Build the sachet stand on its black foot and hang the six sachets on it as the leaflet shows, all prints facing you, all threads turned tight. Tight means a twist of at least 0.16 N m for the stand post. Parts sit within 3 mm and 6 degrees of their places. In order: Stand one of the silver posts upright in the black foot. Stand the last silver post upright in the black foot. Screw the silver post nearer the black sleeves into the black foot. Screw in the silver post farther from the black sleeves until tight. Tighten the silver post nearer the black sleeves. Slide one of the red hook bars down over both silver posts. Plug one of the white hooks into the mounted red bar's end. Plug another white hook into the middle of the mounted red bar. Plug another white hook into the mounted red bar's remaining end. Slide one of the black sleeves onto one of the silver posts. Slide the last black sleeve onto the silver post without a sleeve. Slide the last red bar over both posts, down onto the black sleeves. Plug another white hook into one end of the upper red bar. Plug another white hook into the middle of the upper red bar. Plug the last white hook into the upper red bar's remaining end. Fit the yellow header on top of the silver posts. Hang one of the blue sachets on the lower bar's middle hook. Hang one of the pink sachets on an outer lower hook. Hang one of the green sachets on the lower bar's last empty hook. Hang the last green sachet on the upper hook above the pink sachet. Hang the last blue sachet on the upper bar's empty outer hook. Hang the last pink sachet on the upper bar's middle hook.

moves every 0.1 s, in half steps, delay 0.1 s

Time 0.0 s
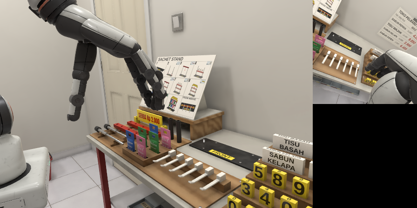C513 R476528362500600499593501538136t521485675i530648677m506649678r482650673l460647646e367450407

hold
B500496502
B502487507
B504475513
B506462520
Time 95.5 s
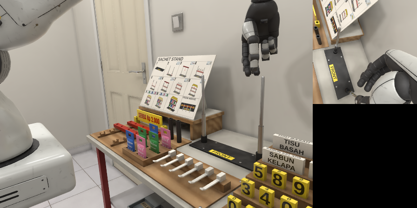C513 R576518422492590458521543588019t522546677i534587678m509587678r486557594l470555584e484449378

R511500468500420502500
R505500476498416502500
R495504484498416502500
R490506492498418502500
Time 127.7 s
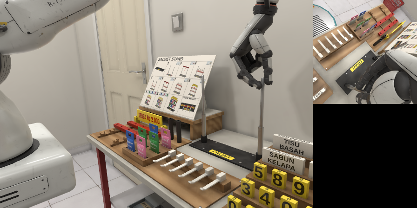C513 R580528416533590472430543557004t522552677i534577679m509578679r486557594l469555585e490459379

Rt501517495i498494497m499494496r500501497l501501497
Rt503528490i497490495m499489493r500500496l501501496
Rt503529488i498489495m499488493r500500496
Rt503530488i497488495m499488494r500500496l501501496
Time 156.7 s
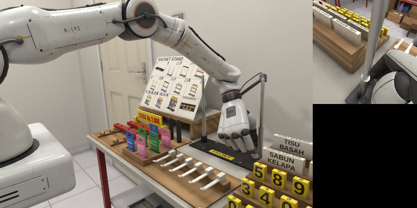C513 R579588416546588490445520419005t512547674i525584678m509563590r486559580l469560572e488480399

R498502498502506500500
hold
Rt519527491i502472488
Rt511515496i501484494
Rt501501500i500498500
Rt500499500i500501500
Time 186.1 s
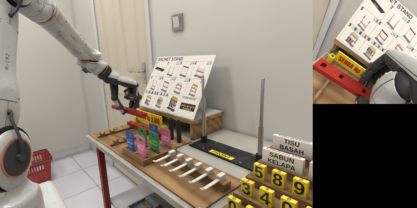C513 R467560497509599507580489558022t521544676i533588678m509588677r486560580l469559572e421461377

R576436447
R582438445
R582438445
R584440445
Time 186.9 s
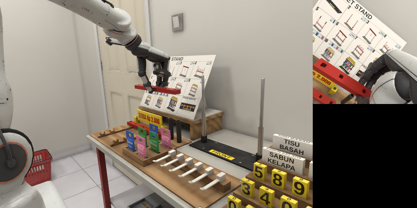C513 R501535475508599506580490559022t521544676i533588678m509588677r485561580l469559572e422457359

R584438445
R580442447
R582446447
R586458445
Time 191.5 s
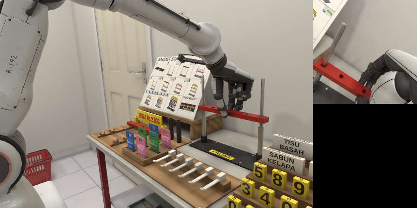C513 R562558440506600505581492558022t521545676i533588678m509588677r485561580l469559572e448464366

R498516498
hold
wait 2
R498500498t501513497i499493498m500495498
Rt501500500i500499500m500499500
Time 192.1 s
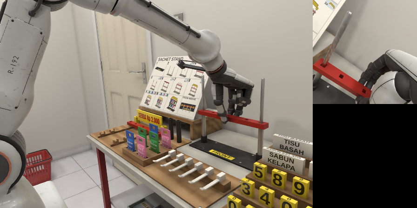C513 R562561440507600505581491558022t521545676i533588678m509588677r485561580l469559572e449465367

Rt500499500i500501500m500501500
Rt500499500i500502500m500502500
R498500498t500498500i500502500m500502500
Rt500498500i500502500m500502500
Rt500497500i500502500m500502500
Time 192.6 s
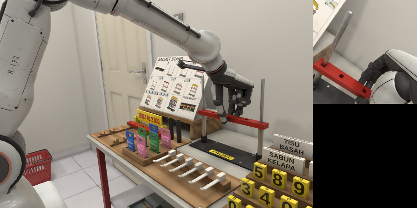C513 R562562440507600505581492558028t521542676i533591678m509591677r485561580l469559572e449465367

Rt500499500i500503500r500499502l500499502
Rt500499500m500502500r500500505
Rt500499500r501497508l501497507
R498490498r501499504l500499504
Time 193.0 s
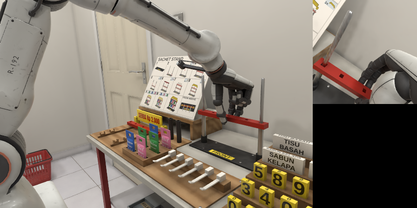C513 R562562440507600505581492558032t521540676i533594678m509593677r485560582l468558574e449465367

R496478494r500496506l501498507
R488464488r500497505l501499506
R477452483l502498504
R471452479r500500502l501500502
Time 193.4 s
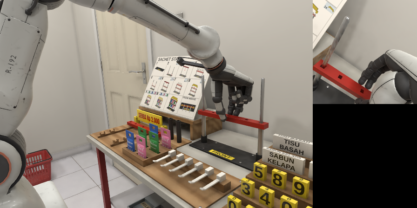C513 R561558439507600505581491558034t521539676i533594678m509594677r486556590l469555582e447464365

R473462481t500499501r500501502
R481480487
hold
hold
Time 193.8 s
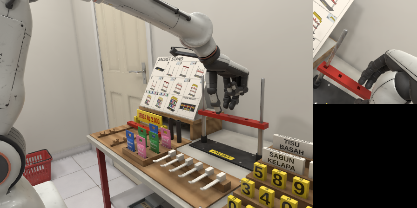C513 R556550436507600506581491558035t521538677i533594678m509594677r486557593l470555584e440461361

hold
hold
Rt500499500i500503501
Rt500487502i499516503m499490495
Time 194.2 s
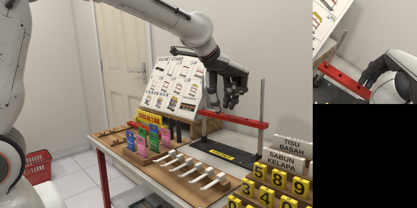C513 R556550436507600505581491558035t521538677i533594678m509594677r486557593l470555584e441461362

Rt500469503i496530503m498474469
Rt500458500i492539499m499472447
Rt501466497i493536495m500485445
Rt501477495i495521495m501497469
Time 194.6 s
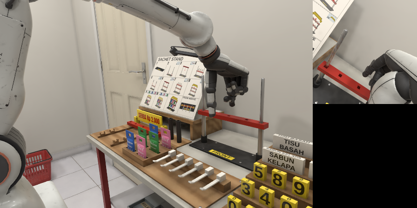C513 R556550436507600505581492558077t521500679i527633680m507564631r486557593l470555584e441461362

Ri495509497m501497488
Rm501498492
hold
hold
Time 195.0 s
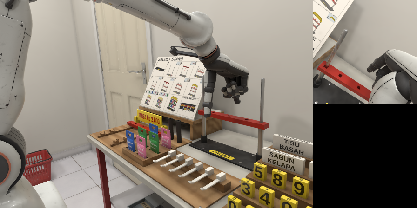C513 R556550436507600505581492558099t522485675i521649676m509562607r486557593l470555584e441461362

R494498494500504500500t500511502i500488502
R488498490498508502500t500517502i500483502
R479498487498512502500t499515501i500485501
R473500481498518504500t499510500i500489500
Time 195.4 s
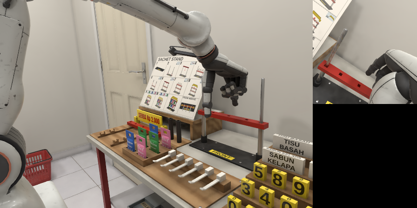C513 R554550435506600504584493554078t522498677i521633678m509562605r486557593l470555584e440460361

R467502477496522504500t500510500i500489500
R465500477496524506500t500512500i500489500
R465500475496524506500t500510500i500489500
R465502471496526504500t500509500i500489500
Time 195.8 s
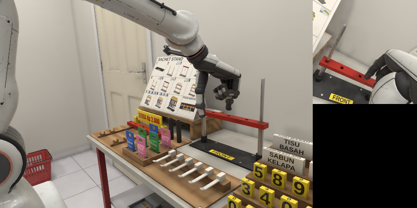C513 R548551430503600503592496540057t521512677i521619678m509562605r486557593l470555584e434459359

R469504471498526504500t500509500i500488500
R477504473500526504500t500509500i500488500
R485506471502526502500t500509500i500487500
R491508470504526500500t500510500i500487500
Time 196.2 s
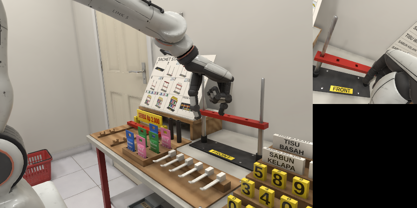C513 R542552424501600503598498521038t521523677i521604678m509562605r486557593l470555584e428458356

R493508472508526500500t500511500i500487500
R493508472508526500500t500511500i500493500
R493510470508526498500t500512500i500494500
R493508470508526498500t500504499i500497499
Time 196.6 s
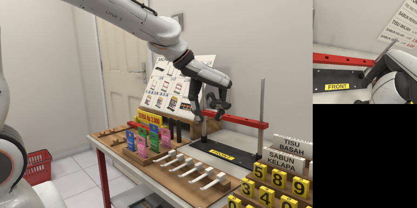C513 R541554418503600509600497501018t521537677i522590679m509562605r486557593l470555584e425457354

R493510470508526498500t500506498i501490498m500500499r500501499l500500499
R493510470508526498500t500502500i500499500m500500501r500500501l500500501
R493510470508526498500t500503501m500500501r500500501l500500501
R493510470508526498500t500502501
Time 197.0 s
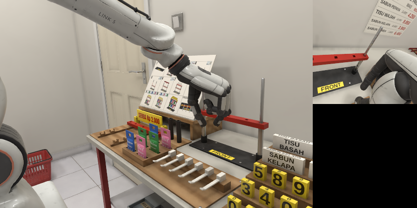C513 R539556413507599515598496481009t521543676i522585678m509562605r486557594l470555585e422457352

R493510472508524496500t501505499i501496499m500500499r500500499l500500499
R493510472510524496500t500502500i500501500m499500500r499500500l501500500
R491510470510526496500
R493510470510526496500
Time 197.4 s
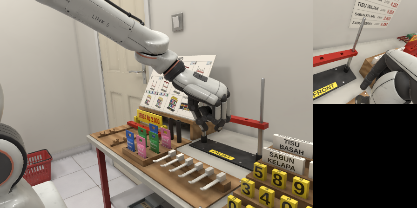C513 R538558407514597521593495463006t522546677i522585678m509562606r486557594l470555585e419457350

R493508472510524496500
R491510472508526496500
R491510474508526496500
R491512474510524494500
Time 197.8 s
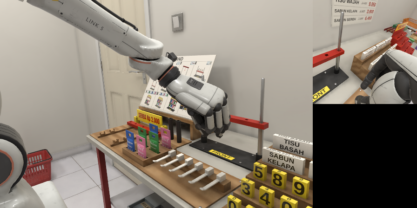C513 R537560401521594525584496445007t522546677i522586678m508562606r485557594l470555585e416457348

R493510472510524494500
R493510472510526494500
R493510474510524494500
R491512474510524494500
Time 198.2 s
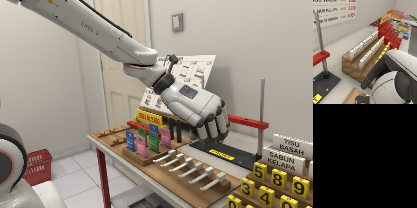C513 R536562396531591528572497431007t522546677i522586678m508562606r485557594l470555585e415457347

R493516470510522494500
R497520468508520494500
R501530464506514496500
R503538466504508498500
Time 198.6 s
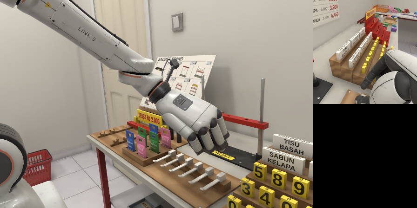C513 R535566389540587529560499420007t522546677i522586678m508562606r485557594l470555585e414457347

R501544472
R501544478
R499534486
R498520492
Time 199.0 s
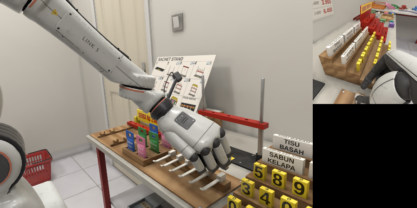C513 R536576384540587529559500419007t522546677i522586678m508562606r485557594l470555585e418457349

R498508496
hold
R500500500
hold
hold
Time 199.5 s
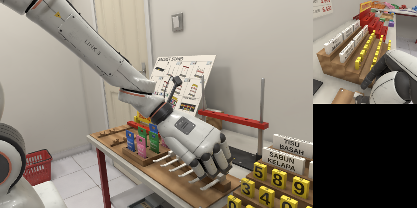C513 R536577383541587529559500419007t522546677i522586678m508562606r485557594l470555585e420457350

R502506500
R506514502
R510524504
R510530504
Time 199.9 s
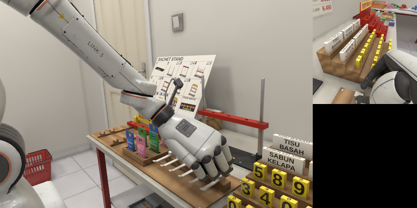C513 R537579384541587529559500419007t522546677i522586678m508562606r485557594l470555585e421457351

R504526502
R500516500
Ri500501500
hold
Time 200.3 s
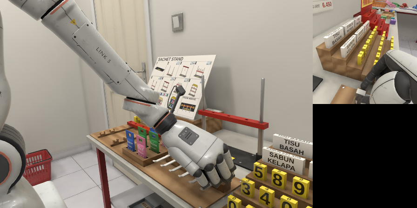C513 R538584384541586529559500419007t522546677i522586678m508562606r485557594l470555585e427457354

R500502498
hold
Rt499504499i500498500
Rt499506499i500496500
Rt499506500
Ri500496500
Rt499499500i500496500
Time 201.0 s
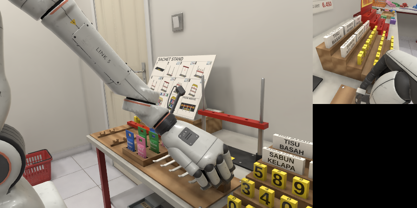C513 R538584384541586529559500419002t522550677i523583678m508562606r485557594l470555585e427457354

Rt500506498i501495498m500500499r500500499l500500499
Rt500512496i502489496m501499495r500500496l500500496
Rt501519494i503485494l501500496
Ri502486495m500500495r500500496l501501496
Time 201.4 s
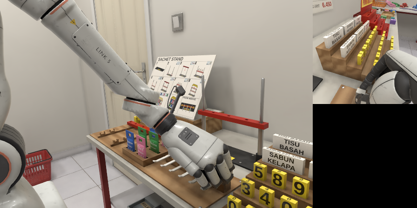C513 R538584384541586529559500419000t522550677i523581678m509562604r485557592l470555583e427457354

Ri502485495m500500495r500500496l501501496
Rr500501496
R500494498m500500496r500501496l501501497
R500482498m500500496r500501496l500501497
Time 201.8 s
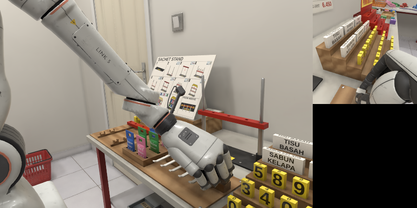C513 R538584384541587529559500419000t523551676i523581678m509562598r486557587l470557578e427457354

R500462500t501515495i502488495m500500496r500501496l500501497
R502446504t500509497i501493497m500500496r500501496l500501497
R511432516i501494498m500500496l500501497
R521426529500502500500t501510497i501491497m500501497r500502498l500501498
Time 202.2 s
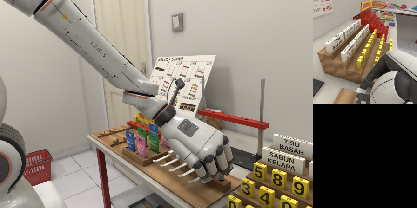C513 R538577384541586529559500419000t522551676i523581677m509562593r486558582l469558574e422457351

R532432549498502500500t501511497i501489497m500502498
R540438565498502500500t501513496i502487496r499502499
R547444574498502500500t502515495i503485495r499502499
R549444578498502500500t502516495i503484494
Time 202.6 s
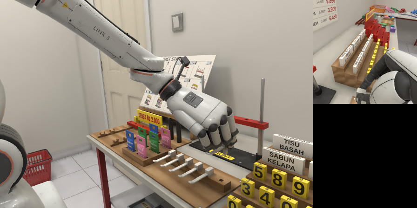C513 R544563394542587527557499418000t522552676i523582678m509564589r486560580l469559572e422457352

R549450578498504498500
R551450578
R555462572500502500500
R562472566
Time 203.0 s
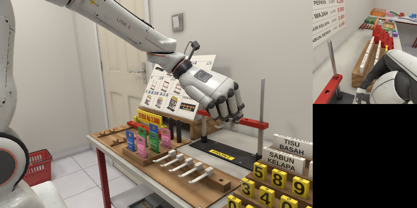C513 R555551411542587524555497416000t522552676i523581678m509564589r486561579l469559572e432459361

R562488556
R558500542
R541504526
R523504513
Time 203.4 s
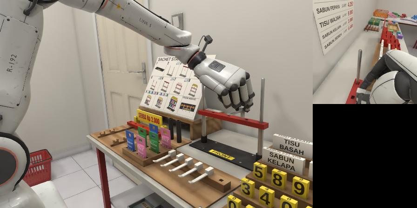C513 R568548423542588523554497416000t522552676i523581678m509564589r486561579l469559572e444464371

R506500502
R500500498t502514496i501487496m500500499
Rt502508498i501492498
R500500498500500498500t502507498i501494498
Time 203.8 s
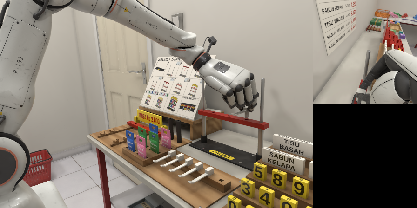C513 R571549425542587524554497416000t522552676i523581678m509564589r486561579l469559572e446465373

hold
hold
R498498500498498498500
R498502500498496498500
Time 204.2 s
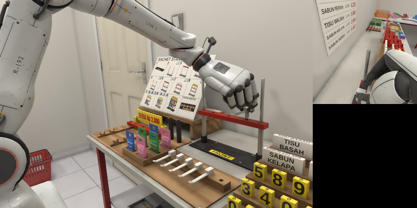C513 R571549425543587524554497416000t522551676i523582678m509564589r486561579l469559572e446465373

R496506500498496498500
R496508498498496498500
R498508498498498498500
hold
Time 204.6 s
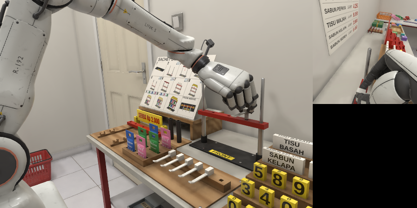C513 R571551426543587524557494418000t522551676i523582678m509564589r486561579l469559572e446465373

R500502498
R498498498
R498498498
hold
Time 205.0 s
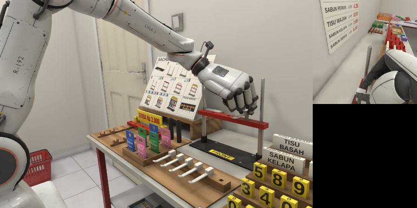C513 R571552425544587523557493418000t522551676i523582678m509564589r486561579l469559572e446465373

hold
R500502498
R500506498
R500512498
R500516498498500502500
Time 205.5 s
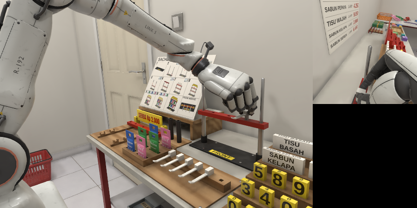C513 R571552426544587523557493418000t522551676i523582678m509564589r486561579l469559572e446465373

R498514498
R498508500
hold
Rt501506498
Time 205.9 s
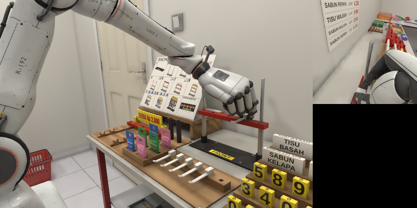C513 R571555426543588522557493418000t523552676i523582678m509564589r486561579l469559572e447466374

Rt501508498i501491497
Rt501509497i501489496
Rt501508498i501491497
Rt500503499i500497499
Rt500499500i500501500
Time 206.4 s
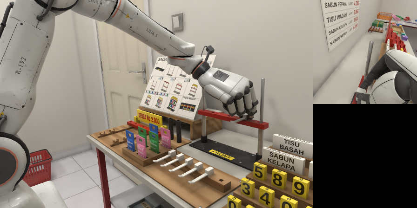C513 R571555426543588522557493418000t523552676i523582678m509564588r486561579l469559572e447466374

Rt500498500i500502500
Rt500497500i500502500
Rt500497500i500502500
R498498498t500497500
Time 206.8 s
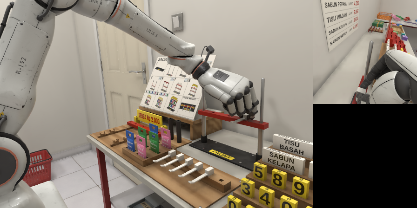C513 R571555426543588522557493418002t523551676i522585678m509564588r486561579l469559572e448466374

R494488494t499496501
R483476487
R465468473m500500503r500499502l500499502
R449474462502500500500t499499500m500498510r500497509l501497508
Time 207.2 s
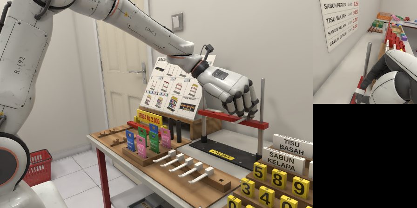C513 R570553425543588522557493418007t523547676i523586678m509564588r486561579l469559572e446465373

R434494450504500500500m500499507r501499507l500498505
R428516445506498502500i499500500m499499510r501499504l501497505
R422532439506498504500m499499508r500500503l501498504
R420538437506498504500m499500507
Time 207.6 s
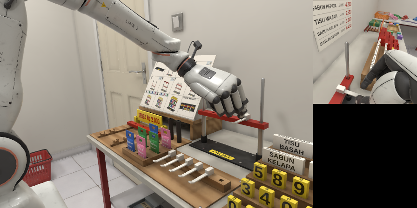C513 R557552415543587525557495418007t522546676i522587678m509562598r486559587l469556579e434459363

R422544437r499500503l501500503
R428548439502500502500r500500503
R436552442m500500501r500500503l500501502
R442554448r500499502
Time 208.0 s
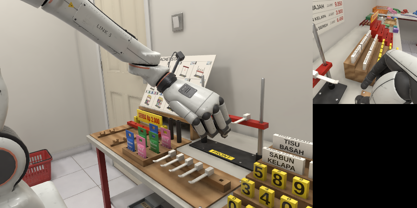C513 R540562402542586529559499419007t522546676i522587678m509562605r486558591l470555583e421457352

R458554458r500499502
R475552467i501500500
R487540478
R494528488
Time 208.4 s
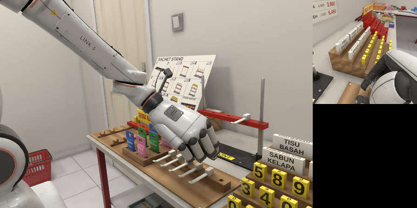C513 R531573393542586529559499419007t522546676i522587678m509562605r486557594l469555584e418457349

R500512496
Ri499500500
hold
hold
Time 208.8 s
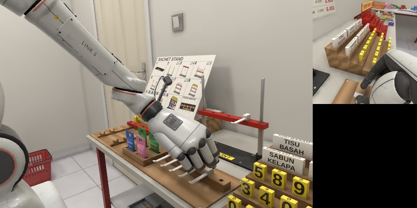C513 R530577392541586529558499419007t522546676i523587678m509562605r486557594l469555584e419457350

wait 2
R500500500
hold
R502500498
hold
